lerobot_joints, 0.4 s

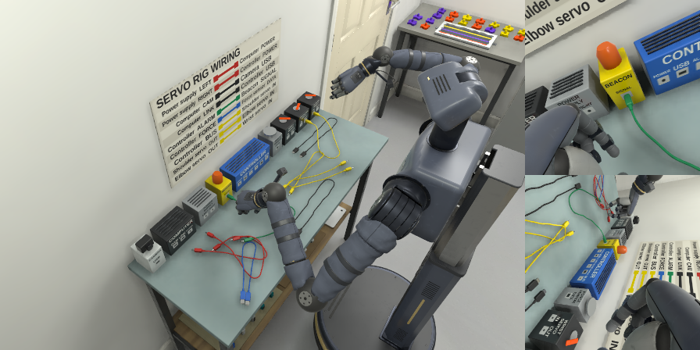R joints 104 86 -96 120 -70 46 105, 498 -300 272, 66 -3 -75, 2 100 -2, 9, tips 15 30 124, 15 64 126, 6 43 74, -10 40 66, -21 38 59. L joints 18 36 -18 119 27 -85 44, 520 233 83, 4 -17 -98, -99 -16 -1, 9, tips 16 -29 124, 16 -64 126, 7 -44 74, -10 -41 66, -22 -39 60. Torso joints 704. Base. Camera -2 913 1172, 39 -56 -73, -82 -57 0
{"right_j1.pos": 104.4, "right_j2.pos": 86.2, "right_j3.pos": -96.3, "right_j4.pos": 119.6, "right_j5.pos": -70.4, "right_j6.pos": 45.7, "right_j7.pos": 105.0, "right_grip.pos": 10, "right_thumb_x.pos": 15.1, "right_thumb_y.pos": 29.7, "right_thumb_z.pos": 124.2, "right_index_x.pos": 15.1, "right_index_y.pos": 64.5, "right_index_z.pos": 125.8, "right_middle_x.pos": 6.3, "right_middle_y.pos": 43.4, "right_middle_z.pos": 74.0, "right_ring_x.pos": -10.1, "right_ring_y.pos": 40.0, "right_ring_z.pos": 66.0, "right_little_x.pos": -21.4, "right_little_y.pos": 38.5, "right_little_z.pos": 59.2, "left_j1.pos": 18.2, "left_j2.pos": 36.0, "left_j3.pos": -18.1, "left_j4.pos": 119.3, "left_j5.pos": 26.7, "left_j6.pos": -85.0, "left_j7.pos": 43.8, "left_grip.pos": 10, "left_thumb_x.pos": 15.6, "left_thumb_y.pos": -29.5, "left_thumb_z.pos": 124.4, "left_index_x.pos": 15.6, "left_index_y.pos": -63.9, "left_index_z.pos": 125.7, "left_middle_x.pos": 6.5, "left_middle_y.pos": -43.6, "left_middle_z.pos": 73.8, "left_ring_x.pos": -9.9, "left_ring_y.pos": -40.6, "left_ring_z.pos": 65.7, "left_little_x.pos": -21.6, "left_little_y.pos": -39.0, "left_little_z.pos": 59.6, "t1.pos": 704.2, "forward.pos": 0.0, "left.pos": 0.0, "turn_left.pos": 0.0}

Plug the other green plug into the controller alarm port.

{"right_j1.pos": 104.4, "right_j2.pos": 86.1, "right_j3.pos": -96.3, "right_j4.pos": 119.5, "right_j5.pos": -70.4, "right_j6.pos": 45.7, "right_j7.pos": 105.0, "right_grip.pos": 10, "right_thumb_x.pos": 15.2, "right_thumb_y.pos": 29.5, "right_thumb_z.pos": 124.3, "right_index_x.pos": 14.9, "right_index_y.pos": 64.2, "right_index_z.pos": 125.8, "right_middle_x.pos": 6.3, "right_middle_y.pos": 43.6, "right_middle_z.pos": 73.9, "right_ring_x.pos": -10.2, "right_ring_y.pos": 39.9, "right_ring_z.pos": 66.1, "right_little_x.pos": -21.1, "right_little_y.pos": 38.5, "right_little_z.pos": 59.2, "left_j1.pos": 14.6, "left_j2.pos": 47.5, "left_j3.pos": -16.7, "left_j4.pos": 120.9, "left_j5.pos": 47.4, "left_j6.pos": -74.9, "left_j7.pos": 17.8, "left_grip.pos": 9, "left_thumb_x.pos": 15.5, "left_thumb_y.pos": -29.4, "left_thumb_z.pos": 124.4, "left_index_x.pos": 15.5, "left_index_y.pos": -63.8, "left_index_z.pos": 125.7, "left_middle_x.pos": 6.5, "left_middle_y.pos": -43.7, "left_middle_z.pos": 73.9, "left_ring_x.pos": -9.9, "left_ring_y.pos": -40.6, "left_ring_z.pos": 65.4, "left_little_x.pos": -21.4, "left_little_y.pos": -39.0, "left_little_z.pos": 59.6, "t1.pos": 704.2, "forward.pos": 0.0, "left.pos": 0.0, "turn_left.pos": 0.0}
